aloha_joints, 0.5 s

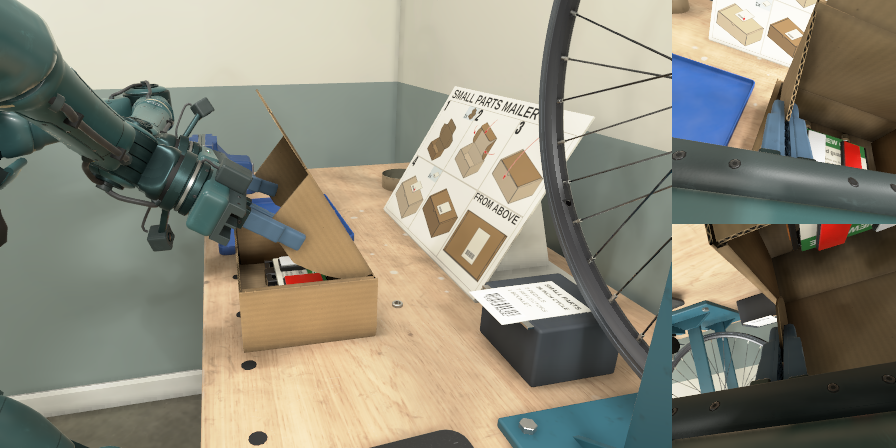R joints 133 28 -128 126 -130 68 117, 512 -119 145, 85 -5 -52, 8 100 5, 2. L joints 93 36 -92 129 -154 95 98, 509 105 141, 92 6 -40, 8 -100 5, 2. Torso joints 323. Base. Camera 431 -673 373, 22 91 -36, 97 -24 0
[1.630, 0.623, -1.613, 2.243, -2.695, 1.657, 1.704, 0.02, 2.318, 0.493, -2.232, 2.203, -2.273, 1.183, 2.038, 0.02, 0.323, 0.000, 0.000, 0.000]

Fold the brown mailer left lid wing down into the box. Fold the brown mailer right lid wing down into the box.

[2.010, 0.362, -2.272, 2.289, -2.851, 1.685, 2.363, 0.00, 2.201, 0.430, -2.361, 2.327, -2.711, 1.410, 2.315, 0.00, 0.323, 0.000, 0.000, 0.000]
